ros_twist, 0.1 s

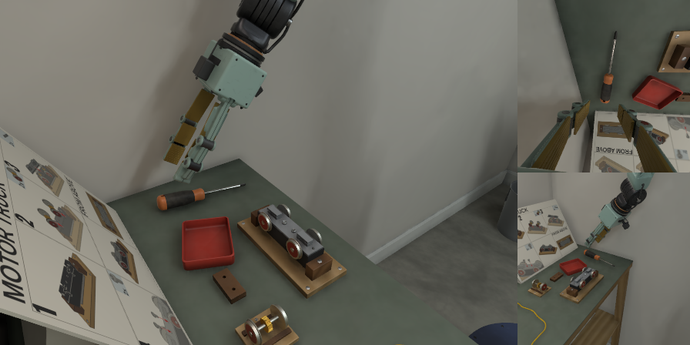R 750 -671 104, 56 -9 -82, 15 99 0, 71. Camera 976 -64 477, -48 -69 -54, -82 57 0

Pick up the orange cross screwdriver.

twist: {linear: {x: 0.000, y: -0.001, z: -0.040}, angular: {x: 0.00, y: 0.00, z: 0.00}}
gripper: {position: 0.071}
